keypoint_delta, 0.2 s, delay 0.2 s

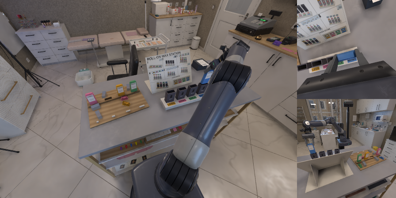R 431 453 679, -15 88 45, 95 0 33, 53. Base. Head -18 48. Camera 1576, 0 74 67, 100 0 0

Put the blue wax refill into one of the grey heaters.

R500511500510500504491500497 B500500500
